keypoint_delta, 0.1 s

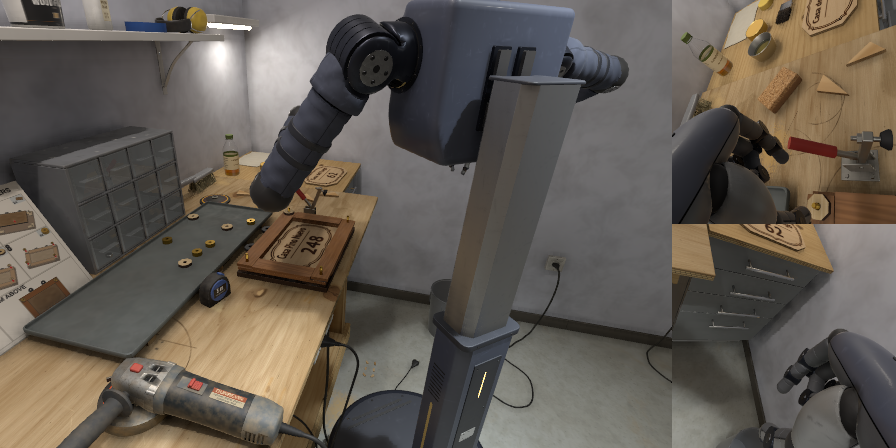R 472 422 1340, 0 100 0, -60 0 80, 18, tips 15 24 125, 15 69 126, 6 44 74, -9 40 66, -21 39 60. L -104 398 1156, 0 100 0, 28 0 -96, 27, tips 15 -18 124, 15 -76 126, 6 -43 74, -10 -41 66, -22 -39 59. Base. Camera 586, 2 45 90, 100 -4 0

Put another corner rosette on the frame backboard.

R500500500503500497498500504t500500500i500499500m500500500l500500499 L464498462499500502501501493t500499500m500500500r500500500l500500500 B500500500
